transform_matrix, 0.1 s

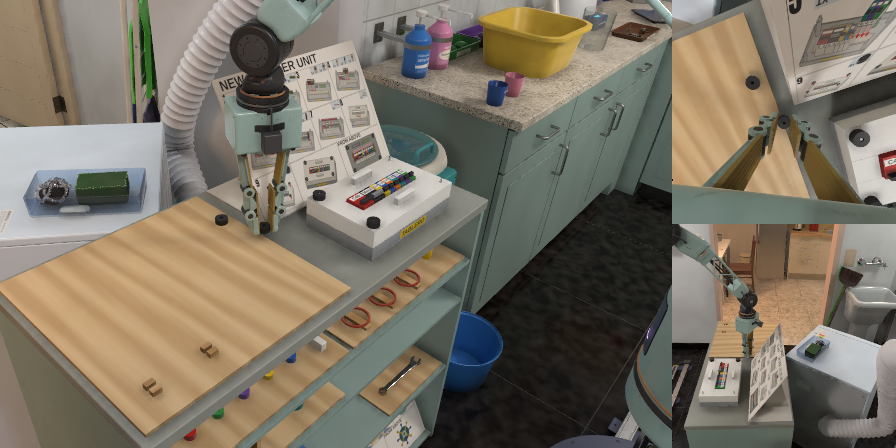R 794 380 879, 0 0 -100, -45 -89 0, 24. Base. Camera 85 1038 1511, 52 -65 -55, -75 -65 6
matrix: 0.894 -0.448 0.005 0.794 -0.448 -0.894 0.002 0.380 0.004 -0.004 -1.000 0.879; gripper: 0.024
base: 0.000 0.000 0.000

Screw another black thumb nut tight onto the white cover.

matrix: 0.965 -0.260 0.004 0.790 -0.260 -0.965 0.002 0.359 0.004 -0.004 -1.000 0.907; gripper: 0.013
